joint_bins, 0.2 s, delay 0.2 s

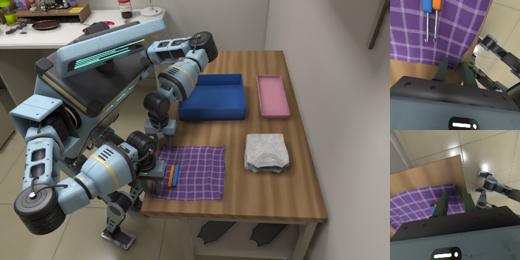R joints 130 53 -93 128 92 -89 -34, 422 -210 25, 1 0 -100, -94 -33 -1, 32. L joints 142 10 -102 118 -80 75 35, 358 -13 24, -1 0 -100, -94 -33 1, 32. Torso joints 267. Base. Camera 871 -722 874, -34 66 -67, 91 42 -5

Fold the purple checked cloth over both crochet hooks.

127 128 128 128 127 129 128 74 127 128 127 128 127 127 128 74 128 128 128 128
